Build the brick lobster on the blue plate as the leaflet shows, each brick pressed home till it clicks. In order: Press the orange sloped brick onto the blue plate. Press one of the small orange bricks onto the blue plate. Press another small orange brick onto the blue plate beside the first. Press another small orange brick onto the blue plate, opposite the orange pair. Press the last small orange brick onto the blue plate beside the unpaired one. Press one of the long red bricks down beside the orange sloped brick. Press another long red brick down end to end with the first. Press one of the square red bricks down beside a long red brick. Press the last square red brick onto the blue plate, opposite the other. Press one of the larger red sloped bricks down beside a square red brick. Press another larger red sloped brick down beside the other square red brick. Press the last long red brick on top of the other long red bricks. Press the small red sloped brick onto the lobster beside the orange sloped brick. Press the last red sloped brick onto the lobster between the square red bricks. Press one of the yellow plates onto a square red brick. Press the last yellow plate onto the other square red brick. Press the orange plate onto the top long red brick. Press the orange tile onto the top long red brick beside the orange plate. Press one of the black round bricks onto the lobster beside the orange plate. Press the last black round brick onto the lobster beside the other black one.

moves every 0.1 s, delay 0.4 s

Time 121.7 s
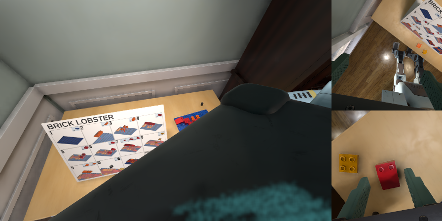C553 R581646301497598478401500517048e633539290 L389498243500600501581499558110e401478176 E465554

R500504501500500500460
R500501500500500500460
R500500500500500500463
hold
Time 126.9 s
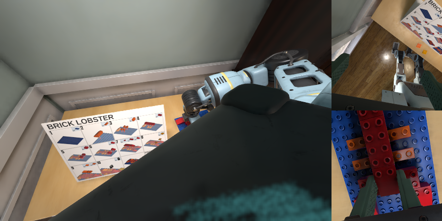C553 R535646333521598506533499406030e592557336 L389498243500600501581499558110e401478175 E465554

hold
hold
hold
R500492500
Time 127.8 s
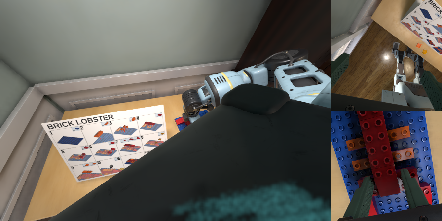C553 R535645333521598505533498406042e593557336 L389498243500600501581499558110e401478175 E465554

R533504485500535503500
R533507485501535503500
R534507484501536503500
R533507484501536503500
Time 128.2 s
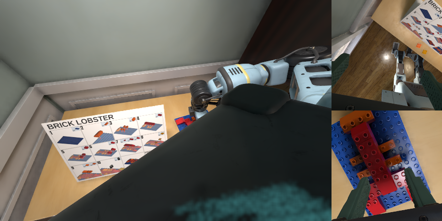C553 R542634331519598501507499400053e604552330 L389498243500600501581499558110e401478176 E465554

R532508483502535502500e526487467
R531508481502535502500e524490464
R530507481503535502500e522488462
R528507480503535502500
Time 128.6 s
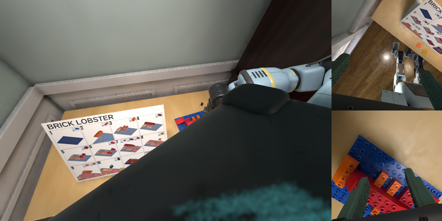C553 R557636324513599493455500411053e618547317 L389498243500600501581499558110e401478175 E465554

R529508477502535501500
R528507477503535500500
R527507476503535500500e511491462
R526508475503536500500e511494458
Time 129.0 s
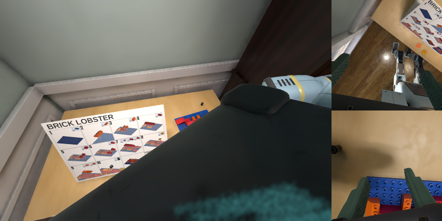C553 R570639316505600492415500447053e629541301 L389497243500600501581499558110e401478175 E465554

R527508474503536499500e509495456
R529507473503533499500e506494454
R524510477502524499500e504498463
R517513483501512500500
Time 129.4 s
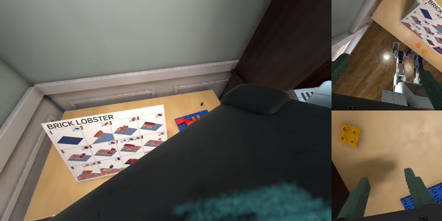C553 R582642306501600495400501497053e635536286 L389498243500600501581499558110e401478175 E465554

R509510492500504500500
hold
R501501500
hold
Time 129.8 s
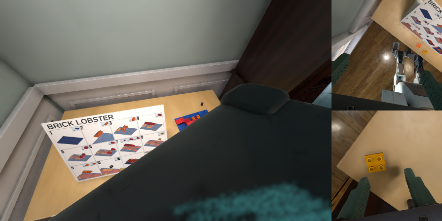C553 R594646294501600499410501544053e638535266 L389498243500600501581499558110e401478176 E465554

R500500500500500500492
R499503500500499500500
R499508500500498500500
R499511500
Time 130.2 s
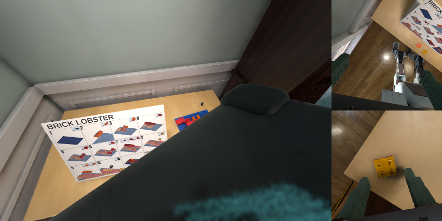C553 R596648292501600499411501546053e638535265 L389498243500600501581499558110e401478175 E465554

R500511500
R500508500
R500504500500500500460
R500501500500500500460
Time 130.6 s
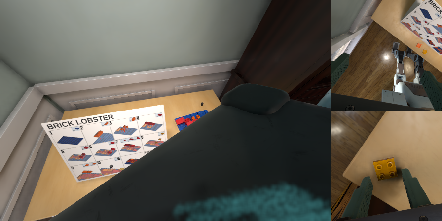C553 R596650292501600499411501545045e638536266 L389498243500600501581499558110e401478175 E465554

R500500500500500500460
R500500500500500500490
R500500500500500500490
R497493501500498500490
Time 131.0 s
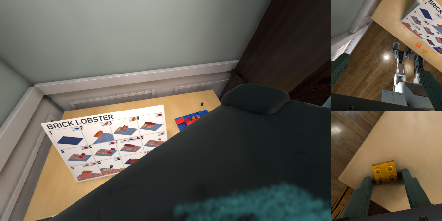C553 R596653292501600499411501545038e638539268 L389498243500600501581499558110e401478175 E465554

R493484504499495499500
R484483510498485499500
R474490516498473499500
R468495520498465498500e489503560
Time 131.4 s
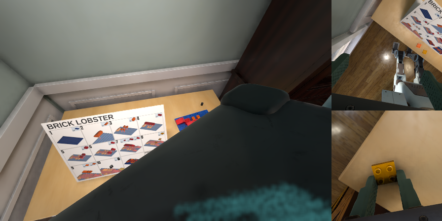C553 R595652293501600499410501544030e638538268 L389498243500600501581499558110e401478175 E465554

R468496520497463498500
R468496519497462498500
R469496518498462498500
R469496517499462497500
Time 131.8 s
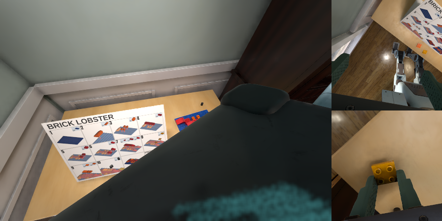C553 R586647299504600497400504509030e635537284 L389498243500600501581499558110e401478176 E465554

R469496516499463496500
R467496515500463496500
R466497513500463497500
R465496512500462497500
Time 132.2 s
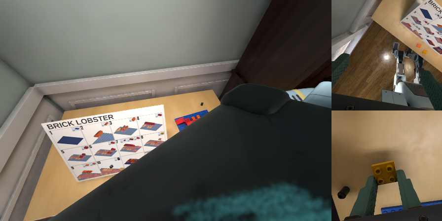C553 R574646306508600496409506460030e630541300 L389498243500600501581499558110e401478176 E465554

R466496511501463497500e469514531
R465496509502463497500e465512531
R464496508502462497500
R463496507502463497500
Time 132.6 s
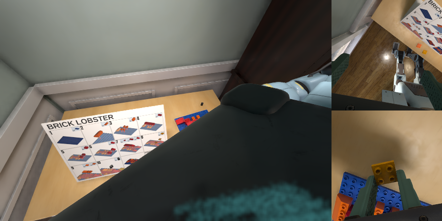C553 R559644312514599502446509417030e619549316 L389498243500600501581499558110e401478175 E465554

R461496508502464497500
R466500506502473498500
R474505504501485500500
R485506503500494500500
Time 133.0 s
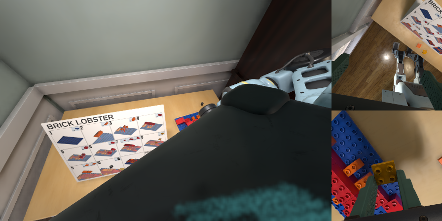C553 R544642316514598512500512401030e604554329 L389497243500600501581499558110e401478175 E465554

R494503501500498500500
hold
hold
R501506500
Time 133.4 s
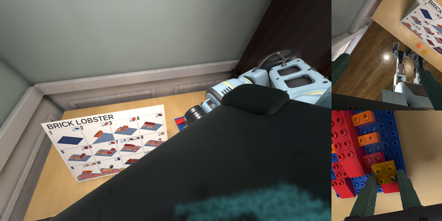C553 R531643318511598519533514407030e590558337 L389497243500600501581499558110e401478175 E465554

R501511500e496502501
R502508501
R503501502
R502500503
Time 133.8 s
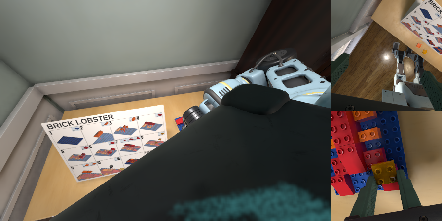C553 R530644318510598519534514407030e588558338 L389497243500600501581499558110e401478176 E465554

R500500504
R500502504495501503500
R500504502489500506500
R500508501486500508500
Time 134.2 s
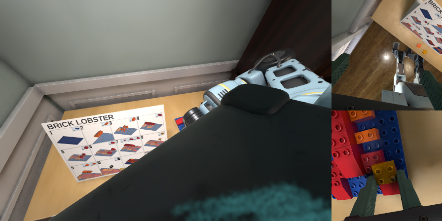C553 R531646319511598519534514407030e588559338 L389498243500600501581499558110e401478176 E465554

R500511501487500508500
R500511501493500505500
hold
R501506501
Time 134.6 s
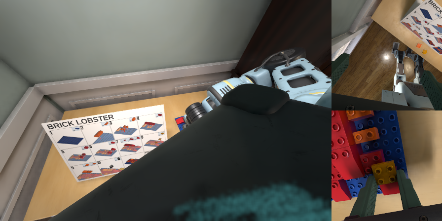C553 R531647320505600508533506406030e592557336 L389498243500600501581499558110e401478176 E465554

R501502501500500499500
R501501501
hold
hold
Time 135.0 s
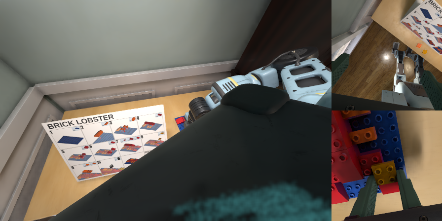C553 R530648320499600499533499406030e597555334 L389498243500600501581499558110e401478176 E465554

hold
R500501499500500499510
R500501499500500499507
hold
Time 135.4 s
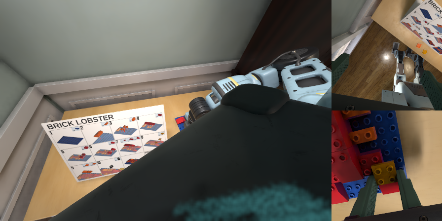C553 R531647320500600499533499406030e597555334 L389498243500600501581499558110e401478176 E465554

hold
R501499500
R500493500
R500487501500500500462
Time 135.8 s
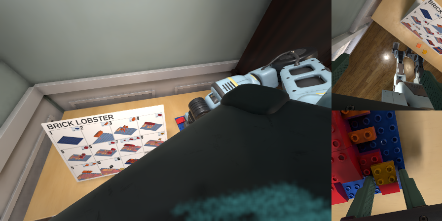C553 R531648320500600499533499406037e596555334 L389498243500600501581499558110e401478175 E465554

R503489503
R506495504
R505500503
R501503501
R500505500
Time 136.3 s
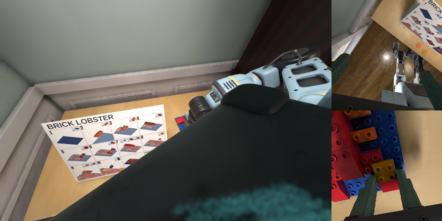C553 R531645320501600499533499406025e598554333 L389498243500600501581499558110e401478175 E465554

R500506500
R500507500
R500508500
R500509500
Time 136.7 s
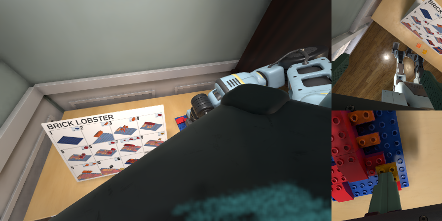C553 R532644321500600499533499406000e600553332 L389498243500600501581499558110e401478176 E465554

R500508500
R500503500
R500497500500500500535
R500488500
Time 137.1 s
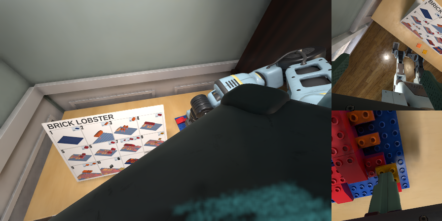C553 R532645322501600500533499406000e599554333 L389498243500600501581499558110e401478176 E465554

R500481500e505490498
R500486499
hold
hold
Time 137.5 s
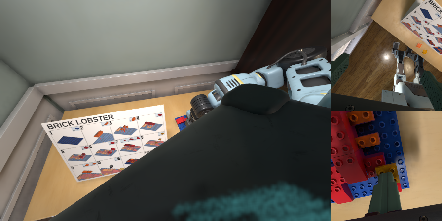C553 R532645321501600499533499406000e600554332 L389498243500600501581499558110e401478175 E465554

hold
hold
hold
R497490505
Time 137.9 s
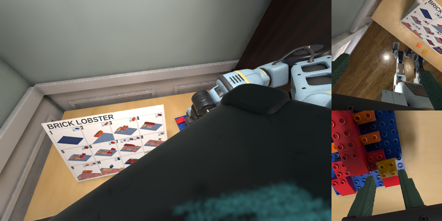C553 R532639321501600500533499406035e601551332 L389498243500600501581499558110e401478176 E465554

R493480513
R483474528
R476474540500500501500
R478483535
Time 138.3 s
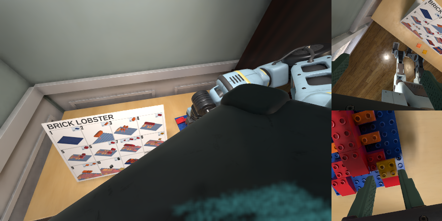C553 R532638322501600499533499406035e601551332 L389498243500600501581499558110e401478176 E465554

R485495524
R493500512501500500500
hold
hold
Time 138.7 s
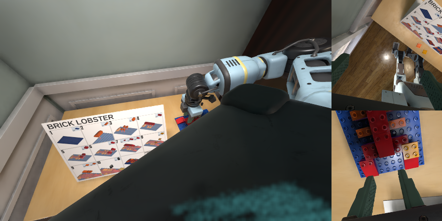C553 R523628336500600499533500405035e597548335 L389498243500600501581499558110e401478175 E465554

hold
B499500499
B493503489
B482507472
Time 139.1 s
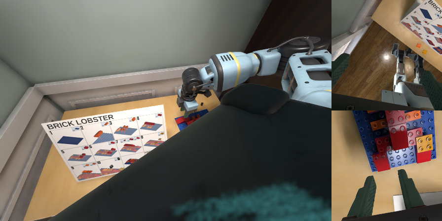C553 R521628339500600500533500405035e594548336 L389498243500600501581499558110e401478176 E465554

B472512454
B466515445
B466515446
B472512456
